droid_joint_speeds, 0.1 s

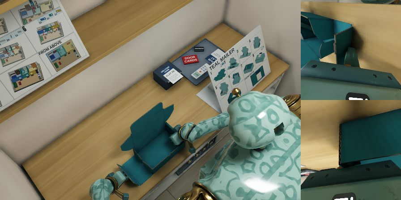R joints 32 21 -72 100 34 -97 102, 415 -64 23, 52 -2 -86, 1 100 -2, 9. L joints 31 54 -58 85 116 -56 15, 410 250 25, 12 -63 -77, 11 77 -62, 0. Torso joints 462. Base. Camera -65 446 1365, 44 -35 -83, -67 -74 -5

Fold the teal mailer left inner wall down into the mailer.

[0.00, 0.00, 0.00, 0.00, 0.00, 0.00, 0.00, 1.00, -0.05, 0.15, 0.09, 0.34, -0.03, 0.15, -0.01, 1.00, 0.000, 0.000, 0.000, 0.00]
